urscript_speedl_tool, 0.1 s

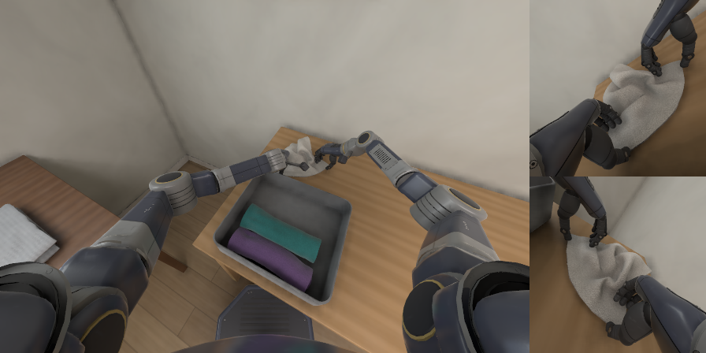R 271 612 555, -4 100 4, -67 -6 74, 38, tips 15 21 124, 21 74 125, 4 74 125, -13 74 122, -27 76 109. L 82 608 528, 4 99 14, -26 15 -95, 42, tips 15 -18 125, 21 -76 126, 4 -76 125, -12 -76 122, -28 -78 109. Base. Head 0 52. Camera 1428, 0 79 62, 100 0 0

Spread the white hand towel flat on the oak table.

speedl(in_tool([-0.001, -0.003, -0.001, 0.00, 0.00, 0.00]), a=5) # right
rq_move(164) # right
set_thumb([0.003, 0.054, -0.011]) # right
set_index([0.000, -0.031, -0.005]) # right
set_middle([0.000, -0.018, -0.006]) # right
set_ring([0.000, -0.024, 0.000]) # right
set_little([0.000, -0.026, 0.000]) # right
speedl(in_tool([0.001, 0.010, 0.002, 0.06, 0.00, 0.05]), a=5) # left
rq_move(149) # left
set_thumb([-0.004, -0.015, -0.001]) # left
set_index([0.000, 0.010, 0.004]) # left
set_middle([0.000, 0.016, -0.001]) # left
set_ring([0.000, 0.010, 0.000]) # left
set_little([0.000, 0.011, 0.000]) # left
set_base([0.000, 0.000, 0.00])
set_head([0.00, 0.00])
